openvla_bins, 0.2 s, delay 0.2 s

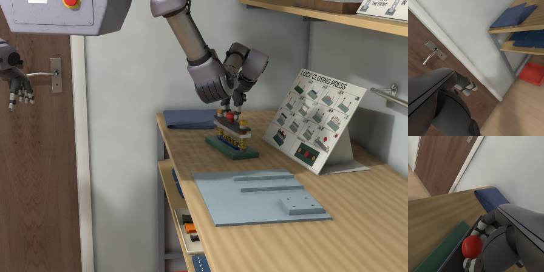R 99 -73 1987, -1 96 26, -53 -23 82, 34, tips 15 25 124, 23 75 125, 5 74 125, -12 42 57, -27 39 52. L -611 -108 1900, -1 96 27, -21 26 -94, 96, tips 15 12 123, 26 -105 124, 5 -106 125, -16 -106 122, -40 -102 103. Base. Camera 589, 1 -96 -27

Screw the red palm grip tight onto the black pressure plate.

128 128 128 128 189 145 51 128 128 128 128 128 128 128 128 128 128 128 128 128 128 128 128 128 128 128 128 128 255 128 128 128 128 128 128 128 128 128 128 128 128 128 128 128 128 128 128
